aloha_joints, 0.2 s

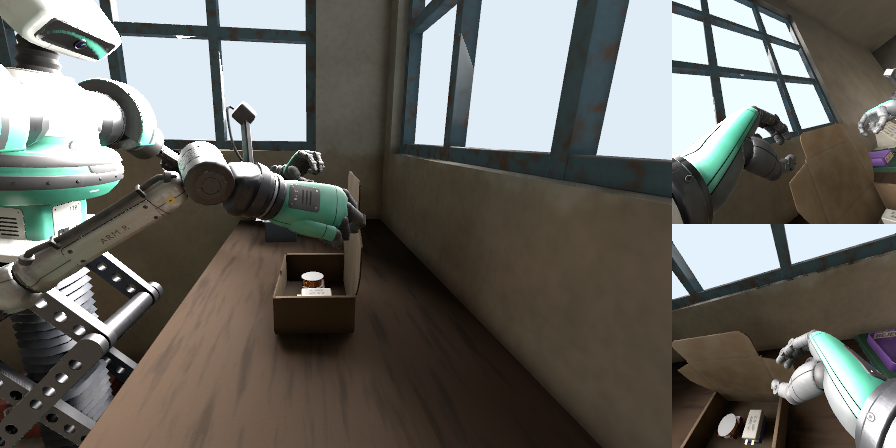R joints 25 35 -4 107 60 -58 42, 579 -193 226, 22 77 -60, 97 -20 10, 25, tips 15 27 124, 24 67 125, 6 67 125, -10 40 66, -21 39 60. L joints 24 60 -28 102 4 31 73, 544 171 262, 49 -80 -35, -37 17 -91, 24, tips 15 -28 124, 24 -67 125, 6 -67 125, -10 -40 65, -21 -39 59. Torso joints 271. Base. Camera 554 -697 360, 6 97 -25, 100 -5 2
[0.419, 1.042, -0.496, 1.781, 0.076, 0.533, 1.266, 0.25, 0.015, -0.028, 0.124, 0.024, -0.067, 0.125, 0.006, -0.067, 0.125, -0.010, -0.040, 0.065, -0.021, -0.039, 0.059, 0.429, 0.611, -0.063, 1.874, 1.047, -1.011, 0.742, 0.26, 0.015, 0.027, 0.124, 0.024, 0.067, 0.125, 0.006, 0.067, 0.125, -0.010, 0.040, 0.066, -0.021, 0.039, 0.060, 0.271, 0.000, 0.000, 0.000]

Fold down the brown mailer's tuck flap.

[0.265, 0.849, -0.341, 1.862, 0.186, 0.336, 1.135, 0.28, 0.015, -0.026, 0.124, 0.024, -0.068, 0.125, 0.006, -0.068, 0.125, -0.010, -0.040, 0.066, -0.021, -0.039, 0.059, 0.336, 0.538, 0.002, 1.812, 1.056, -0.875, 0.757, 0.26, 0.015, 0.026, 0.124, 0.023, 0.067, 0.125, 0.006, 0.067, 0.126, -0.010, 0.040, 0.066, -0.021, 0.039, 0.060, 0.271, 0.000, 0.000, 0.000]
